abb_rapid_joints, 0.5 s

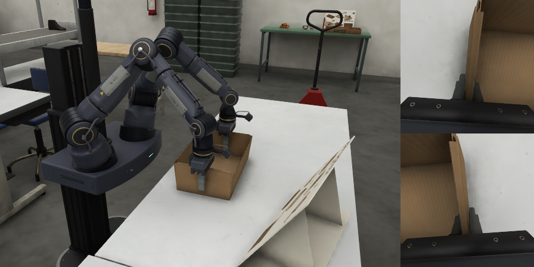R joints -52 61 -59 96 38 53 159, 483 -101 37, 1 1 -100, 9 -100 -1, 8. L joints -44 54 -64 105 37 48 153, 454 213 37, 1 -1 -100, 10 -100 1, 8. Torso joints 444. Base. Camera 879 -1022 684, -37 83 -41, 91 41 1
T_ROB_R: MoveAbsJ [-52.1,61.3,-59.3,95.8,38.3,52.7,159.0], vmax, fine, tool0;
T_ROB_R: g_MoveTo 7.6;
T_ROB_L: MoveAbsJ [-44.1,53.6,-64.2,105.2,37.5,47.8,153.5], vmax, fine, tool0;
T_ROB_L: g_MoveTo 7.5;
Set_torso [444.1];
Set_base [0.0,0.0,0.0];

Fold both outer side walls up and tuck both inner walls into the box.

T_ROB_R: MoveAbsJ [-51.0,62.6,-58.2,95.8,39.2,51.2,158.7], vmax, fine, tool0;
T_ROB_R: g_MoveTo 7.2;
T_ROB_L: MoveAbsJ [-42.6,55.0,-62.5,105.3,38.6,46.1,152.7], vmax, fine, tool0;
T_ROB_L: g_MoveTo 7.3;
Set_torso [440.9];
